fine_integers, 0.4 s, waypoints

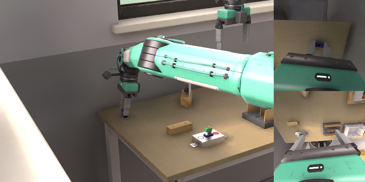R 572 -57 276, 0 0 -100, 0 -100 0, 110. L 817 251 23, 4 17 -98, 97 -25 -1, 28. Camera -369 907 597, 80 -48 -34, -53 -85 -5
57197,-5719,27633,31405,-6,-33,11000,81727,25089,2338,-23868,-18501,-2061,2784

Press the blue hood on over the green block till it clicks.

57198,-5699,27633,31406,-6,-19,11000,79846,24518,6996,-24532,-17669,-2132,1799
